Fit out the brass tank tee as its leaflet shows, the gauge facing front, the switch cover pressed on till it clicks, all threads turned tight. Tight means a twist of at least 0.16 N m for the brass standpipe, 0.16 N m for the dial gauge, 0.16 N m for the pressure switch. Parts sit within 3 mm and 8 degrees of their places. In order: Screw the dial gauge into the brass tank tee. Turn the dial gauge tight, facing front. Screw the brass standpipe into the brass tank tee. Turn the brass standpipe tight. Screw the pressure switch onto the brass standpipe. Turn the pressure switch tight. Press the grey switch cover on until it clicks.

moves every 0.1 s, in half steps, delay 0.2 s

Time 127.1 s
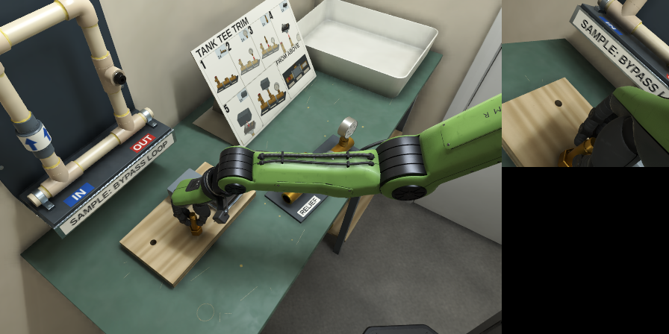C550 R468674359500600500405500532009t516536624i524560625m506559625r490541557e564618348

Rt500514495i499492497r500501499
R500488500m500493497
R500468500500502500500
R500442500500504500500t501515495
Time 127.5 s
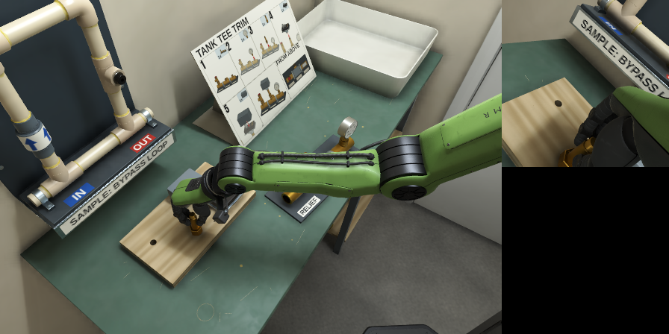C550 R468674359501600500405500532008t515536624i524560625m506559625r490543556e564618348

R498418499500504500500
R503398492503502507500
R513382485504496518500
R530384472508488530500
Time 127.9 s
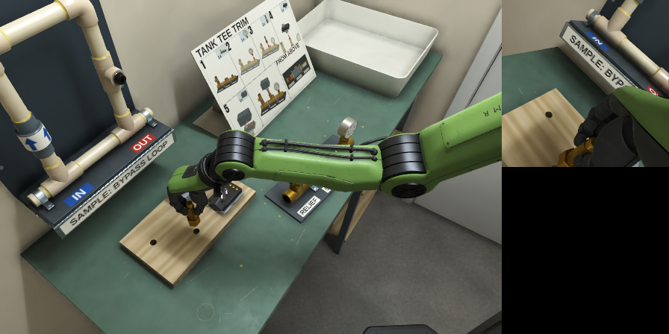C550 R467661359500600500406500534008t515536624i524559625m506559625r490543556e564617349

R546394456512478545500
R559410441513472551500
R568422433512470553500
R566438432508472547500
